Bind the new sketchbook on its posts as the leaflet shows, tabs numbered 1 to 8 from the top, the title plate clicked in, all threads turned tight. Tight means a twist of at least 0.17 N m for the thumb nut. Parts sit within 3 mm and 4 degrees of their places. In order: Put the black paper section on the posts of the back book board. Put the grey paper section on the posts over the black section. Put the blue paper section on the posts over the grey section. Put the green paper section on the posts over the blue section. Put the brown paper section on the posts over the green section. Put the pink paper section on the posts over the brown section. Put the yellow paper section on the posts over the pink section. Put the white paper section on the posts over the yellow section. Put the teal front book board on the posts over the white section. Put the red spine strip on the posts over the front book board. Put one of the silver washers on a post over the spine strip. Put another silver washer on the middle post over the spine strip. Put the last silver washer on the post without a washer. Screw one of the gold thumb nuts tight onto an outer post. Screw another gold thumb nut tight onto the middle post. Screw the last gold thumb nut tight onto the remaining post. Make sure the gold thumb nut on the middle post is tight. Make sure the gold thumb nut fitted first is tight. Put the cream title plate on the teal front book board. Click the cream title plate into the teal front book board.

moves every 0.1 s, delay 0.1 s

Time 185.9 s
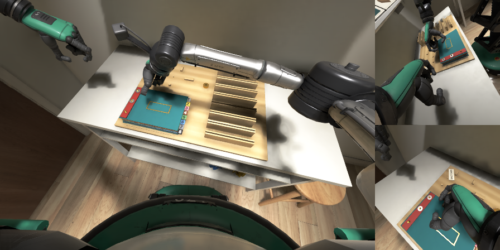C561 R460585337448582475497527596022t517521606i517573608m506544574r490540566l479539560e567549298 L407568351500600500400500497025t516481607i516426608m507457574r490460566l479461559e382537273 E501552

R519493505488514506500
R519493505488513506500
R519493504489513506500
R519494504489514506500
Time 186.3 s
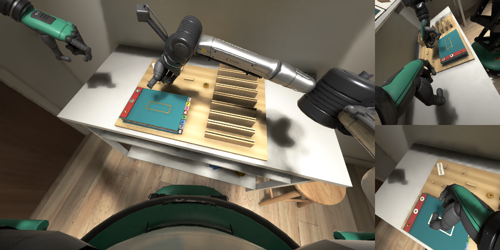C561 R468582339436572474512543589022t517521606i517573608m506544574r490540566l479539560e573551296 L407568351500600500400500497025t516481607i516426608m507457574r490460566l479461559e382537273 E501552

R519495505488514506500
R517495505488514507500
R516496505488514507500
R516496504488514506500
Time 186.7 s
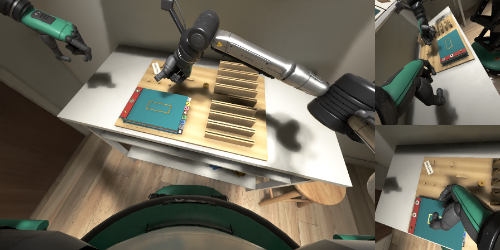C561 R475579342424561477525560576022t517521606i517573608m506544574r490540566l479539560e579553293 L407568351500600500400500497025t516481607i516426608m507457574r490460566l479461559e382537273 E501552

R516497504488514506500
R515497505489514506500
R515497504489513506500
R515497504488514506500
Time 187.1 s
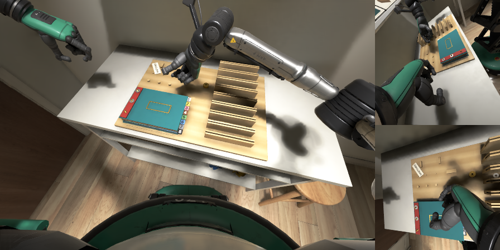C561 R481578344415551484533574559022t517521606i517573608m506544574r490540566l479539560e583554291 L407568351500600500400500497025t516481607i516426608m507457574r490460566l479461559e382537273 E501552

R515497504488514507500
R515497504488514507500
R515497504488514506500
R514496504489514506500
